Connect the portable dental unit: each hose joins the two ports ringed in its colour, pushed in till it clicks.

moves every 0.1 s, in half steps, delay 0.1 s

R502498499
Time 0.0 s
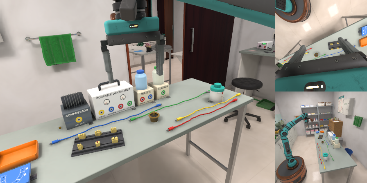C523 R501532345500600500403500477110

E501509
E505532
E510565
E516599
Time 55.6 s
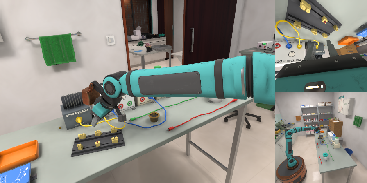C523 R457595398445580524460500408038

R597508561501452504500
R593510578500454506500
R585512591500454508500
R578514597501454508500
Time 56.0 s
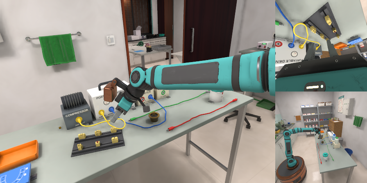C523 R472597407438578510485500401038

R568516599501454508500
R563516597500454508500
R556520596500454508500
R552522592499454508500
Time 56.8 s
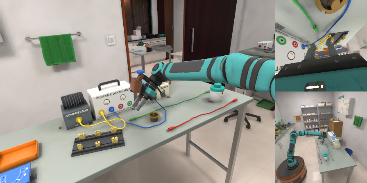C523 R493605440435571473539500408038

R511522519
hold
hold
R503496499500500500500
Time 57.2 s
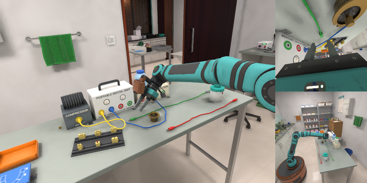C523 R496610445437571467547500412038

hold
R499500497
R488514489
R473530479500498500500
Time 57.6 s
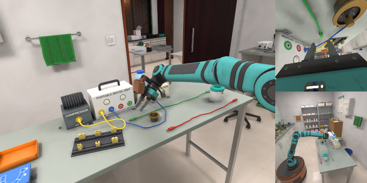C523 R495610445438571467547500412038

R464544474
R466550475
R476544482
R488536489
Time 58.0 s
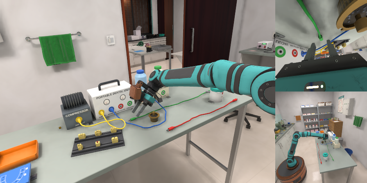C523 R489618441438571466548500412038

R497518496
R501506498
hold
R503498499500500500462
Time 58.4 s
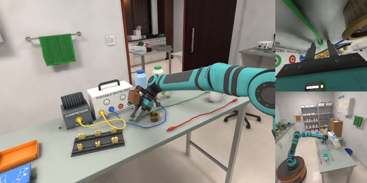C523 R488622441438571466548500412038

hold
hold
hold
hold
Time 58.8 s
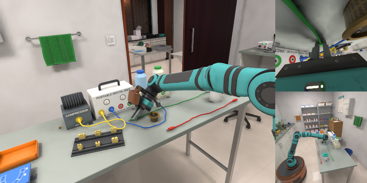C523 R488622441438571466548500412013

hold
R494472503500504500500
R485446510500510500500
R467418523500520500500
R450410537500532500500
R437418545500540500500
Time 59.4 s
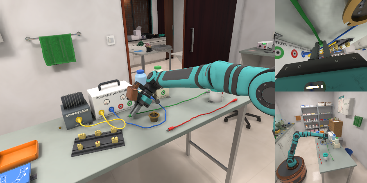C523 R484613444436571471541499409013

R435430547503544499500
R445448543503546497500
R455462536503546497500
R477486522501544492500
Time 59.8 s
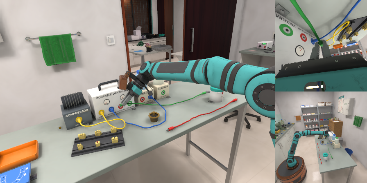C523 R474602451432572487519499402013

R501508510501544490500
R526526497500544490500
R542534491500544492500
R548534494499546494500
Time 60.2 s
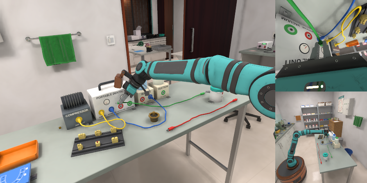C523 R473604454436576508488499401013

R542530499501546496500
R536522506501546498500
R531514511503544501500
R526508516501544504500
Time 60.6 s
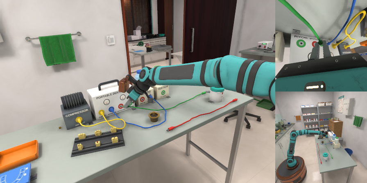C523 R480609454441577523463500407013

R523504516502544504500
R520502519504544503500
R520502520505546504500
R520502523505546504500
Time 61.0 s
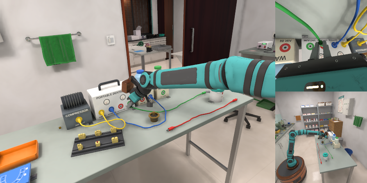C523 R484611457449576541437500423013

R519500521507544505500
R514502520504540504500
R513502519505536504500
R512506517505528504500
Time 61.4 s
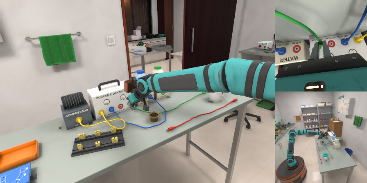C523 R486611461459573554420500440013

R508508513503520502500
R505506508502512501500
hold
hold
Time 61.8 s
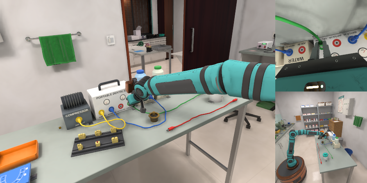C523 R488613464466572561413500452013

hold
R502496501
R499496506503502499500
R497498510
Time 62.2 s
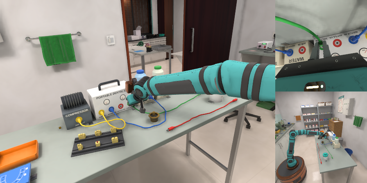C523 R488613464467572561412500452013

R494498511
R496498512
R495496513
R494496515
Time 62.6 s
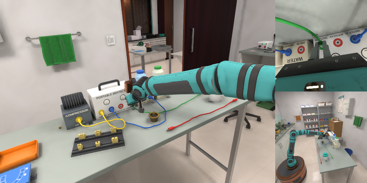C523 R486614466467571562412501453013

R492498516
R490498519
R489500521
R489500521501500503500
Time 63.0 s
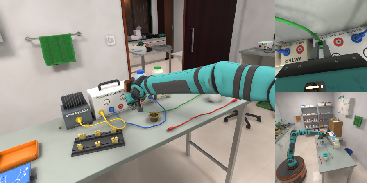C523 R486613468468572561412501453013

R487502525
hold
hold
hold
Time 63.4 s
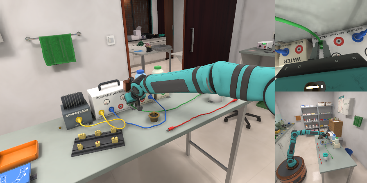C523 R485613469468573561412500453013

R497498510
R501496503
R503496499
R505496496
hold
